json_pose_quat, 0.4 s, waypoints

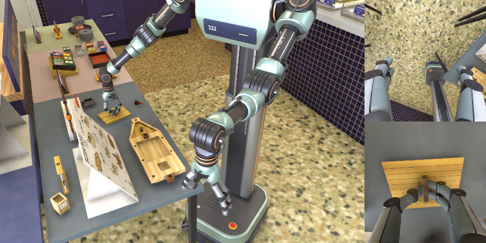R 240 -639 29, -3 1 -100, -96 27 4, 5, tips 0 -11 145, 12 11 146, -12 11 146. L 657 236 302, 0 0 -100, 0 -100 0, 126, tips 0 74 146, 12 -73 147, -12 -73 147. Base. Camera 1178 551 1024, -64 -48 -59, -59 81 -2
{"right": {"position": [0.240, -0.639, 0.029], "rotation": [0.011, 0.605, -0.796, -0.014], "gripper": 0.005, "thumb": [0.000, -0.011, 0.145], "index": [0.012, 0.011, 0.146], "middle": [-0.012, 0.011, 0.146]}, "left": {"position": [0.657, 0.236, 0.302], "rotation": [0.001, -1.000, 0.000, 0.001], "gripper": 0.126, "thumb": [0.000, 0.074, 0.146], "index": [0.012, -0.073, 0.147], "middle": [-0.012, -0.073, 0.147]}, "base": [0.000, 0.000, 0.000]}

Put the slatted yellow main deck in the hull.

{"right": {"position": [0.241, -0.636, 0.063], "rotation": [0.012, 0.633, -0.774, -0.013], "gripper": 0.000, "thumb": [0.000, 0.011, 0.132], "index": [0.012, -0.007, 0.137], "middle": [-0.012, -0.008, 0.137]}, "left": {"gripper": 0.098, "thumb": [0.000, 0.058, 0.146], "index": [0.012, -0.053, 0.147], "middle": [-0.012, -0.053, 0.147]}}
